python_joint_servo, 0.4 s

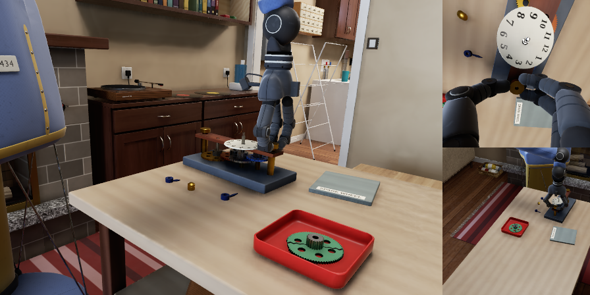R joints 110 23 -107 88 -81 18 84, 841 -81 86, 0 0 -100, 34 94 0, 14, tips 0 -21 159, 15 13 160, -15 17 159. Torso joints 512. Camera 845 -823 278, -15 95 -26, 98 17 4
arm.servo_j([1.915, 0.398, -1.872, 1.538, -1.417, 0.313, 1.463])
arm.gripper.move(0.014)
arm.move_thumb(0.000, -0.021, 0.159)
arm.move_index(0.015, 0.013, 0.160)
arm.move_middle(-0.015, 0.017, 0.159)
torso.move(0.512)

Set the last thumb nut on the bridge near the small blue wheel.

arm.servo_j([1.907, 0.398, -1.860, 1.531, -1.425, 0.309, 2.185])
arm.gripper.move(0.000)
arm.move_thumb(0.000, -0.015, 0.156)
arm.move_index(0.015, 0.007, 0.157)
arm.move_middle(-0.015, 0.013, 0.157)
torso.move(0.513)
